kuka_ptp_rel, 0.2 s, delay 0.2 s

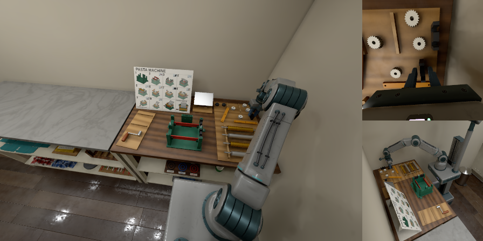R joints 24 53 1 65 -1 62 -27, 660 -255 39, -1 0 -100, 8 -100 0, 28. Torso joints 508. Base. Camera 1 161 656, 65 9 -75, 14 -99 0

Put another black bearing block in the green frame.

GRIP(0.0)
